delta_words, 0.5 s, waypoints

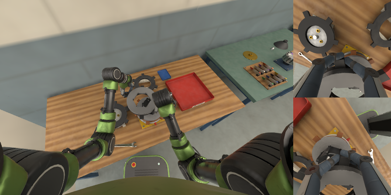R 74 688 338, -5 100 -4, -23 -5 -97, 9, tips 0 -13 144, 12 4 145, -12 22 146. L -129 689 454, 0 100 -6, 73 4 68, 8, tips 0 13 144, 12 -4 145, -12 -22 147. Base. Camera 1718, 0 86 52, 100 0 0

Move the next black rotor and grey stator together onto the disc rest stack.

R left 168 down 7 away 30 ccw 27 close 9t500523488i500489495m500475489 L left 196 down 9 near 76 ccw 27 close 8t500477488i500511495m500527488 B500500500
